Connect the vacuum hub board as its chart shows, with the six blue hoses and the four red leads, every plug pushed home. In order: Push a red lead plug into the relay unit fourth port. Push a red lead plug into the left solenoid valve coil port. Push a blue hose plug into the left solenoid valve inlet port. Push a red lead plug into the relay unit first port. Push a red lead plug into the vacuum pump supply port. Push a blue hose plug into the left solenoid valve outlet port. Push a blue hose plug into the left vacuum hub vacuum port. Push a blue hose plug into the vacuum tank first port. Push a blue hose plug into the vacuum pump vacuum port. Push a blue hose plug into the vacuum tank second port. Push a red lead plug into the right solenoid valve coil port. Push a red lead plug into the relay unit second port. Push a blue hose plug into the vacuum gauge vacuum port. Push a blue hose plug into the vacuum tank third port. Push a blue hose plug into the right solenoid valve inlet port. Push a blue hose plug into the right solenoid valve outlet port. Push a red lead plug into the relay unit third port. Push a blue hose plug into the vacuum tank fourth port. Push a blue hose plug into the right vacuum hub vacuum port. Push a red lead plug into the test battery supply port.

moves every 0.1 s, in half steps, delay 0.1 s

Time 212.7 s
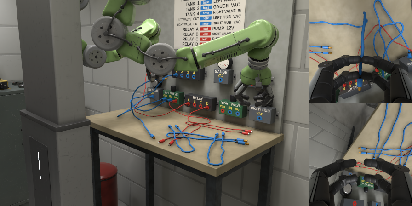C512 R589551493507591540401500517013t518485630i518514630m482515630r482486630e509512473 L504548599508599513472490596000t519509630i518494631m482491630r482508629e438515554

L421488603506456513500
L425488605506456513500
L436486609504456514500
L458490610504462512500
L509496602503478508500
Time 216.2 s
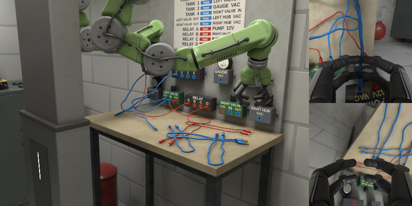C512 R588551493507591540401500517013t518485630i518514630m482515630r482486630e509512473 L496545650485598515432479571000t519508630i518494631m482491630r482508630e457502584

L511494509
hold
hold
hold
hold
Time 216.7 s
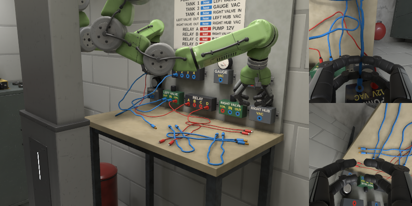C512 R588551492507591540401500517013t518485630i518514630m482515630r482486630e509512473 L496545650485598515432479571000t519508630i518494631m482491630r482508630e457501585

hold
hold
L500492498
L495488495
L497488496
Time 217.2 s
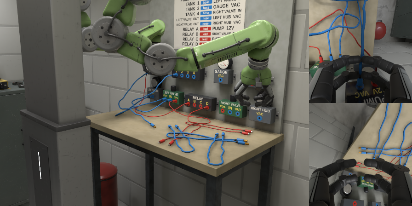C512 R589552493507591540401500517013t518485630i518514630m482515630r482486630e509512473 L497545651485598515432479570000t519508630i518494631m482491630r482508630e457501585

L500490500
hold
hold
hold
hold
